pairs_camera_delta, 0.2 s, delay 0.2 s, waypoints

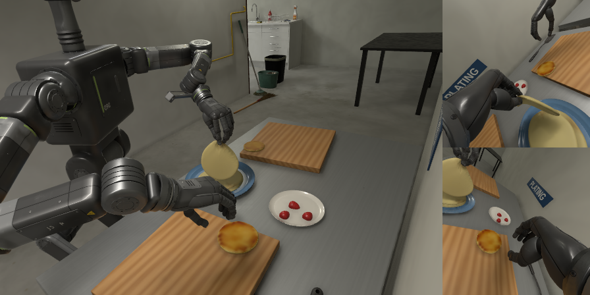R -17 146 591, 32 75 57, 80 -54 26, 32, tips 15 23 124, 21 71 125, 4 71 125, -13 70 122, -28 73 109. L -4 -23 864, 26 94 22, -51 -7 86, 0, tips 13 -38 126, 21 -52 126, 3 -52 126, -12 -47 122, -28 -49 109. Base. Camera 579, -8 -88 -47

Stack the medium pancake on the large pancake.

R: position x=+0 y=+0 z=+0 grip=-1 thumb thumb_x=+0 thumb_y=+0 thumb_z=+0 index index_x=+0 index_y=+0 index_z=+0 middle middle_x=+0 middle_y=+0 middle_z=+0 ring ring_x=+0 ring_y=+0 ring_z=+0 little little_x=+0 little_y=+0 little_z=+0 | L: position x=-8 y=+29 z=+44 rotation rx=-0.1 ry=+0.1 rz=+0.1 thumb thumb_x=+2 thumb_y=-7 thumb_z=-2 index index_x=+0 index_y=+3 index_z=-1 middle middle_x=+0 middle_y=+2 middle_z=-1 ring ring_x=+0 ring_y=-1 ring_z=+0 little little_x=+0 little_y=+0 little_z=-1 | base forward=+0 left=+0 turn_left=+0.0
